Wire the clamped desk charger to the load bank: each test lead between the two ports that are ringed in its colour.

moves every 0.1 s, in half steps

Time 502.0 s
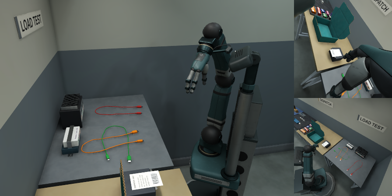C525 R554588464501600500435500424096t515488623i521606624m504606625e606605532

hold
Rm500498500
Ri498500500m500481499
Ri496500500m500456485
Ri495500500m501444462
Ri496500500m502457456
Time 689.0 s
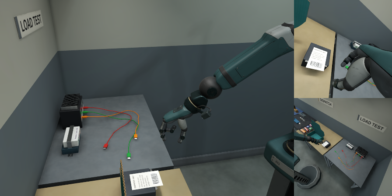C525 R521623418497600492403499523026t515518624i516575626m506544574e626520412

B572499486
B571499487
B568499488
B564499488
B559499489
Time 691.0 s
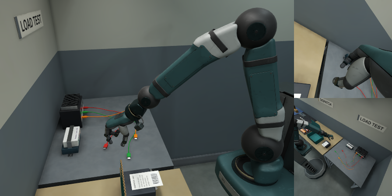C525 R472628423495599509403493523018t515523624i516570626m506544574e568520393

R526542629538488500500t500506499i500493498m500500498
R525544633540488497500t500501500i500497500m500500501
R526544635540490495500t500504499i500494499m500500499
R524546636539490493500t500499501i499503501m500500501
R525548633539490493500m500500501
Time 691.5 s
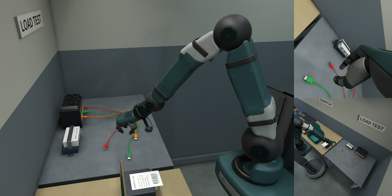C525 R478640458497591541401491511013t515526624i516566625m506544573e559525404

R524554625538492492500
R524560615533494491500t500499500
R521566598529494491500
R518570582524496491500
R513560562517496494500
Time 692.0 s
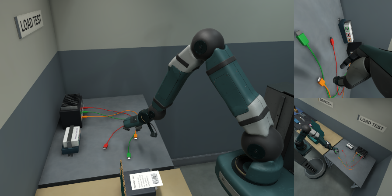C525 R483656484500578562400497504016t515525624i515568626m506544574e548536421

R509544544512498497500
R506522524507498497500
hold
R500500500500500500500
R500500500
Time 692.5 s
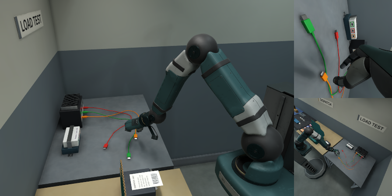C525 R484660488501576565400499503016t515525624i515568626m506544574e545541426

R500504500t500501500i500498500
R504520494502498499500t500505499i500494499m500500499
R508538488t500501500i500499500m500500499
R508548490502498499500t500501500i500499500m500499500
R506546495502498499500i500502500m500500501
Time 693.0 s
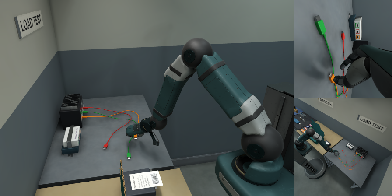C525 R485667486501575566400499502013t515527624i515566626m506543574e542545429

R505538502
R501532508502500499500
R499522518
R498514525500502500500
R499504531500504500500
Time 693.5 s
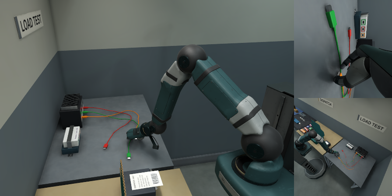C525 R485674490502574567400500503013t515527624i515566625m506544575e539551433

R500502533500504500500
R499500536500504500500
R497500532500504500500
R498500521
R500500509500502500500
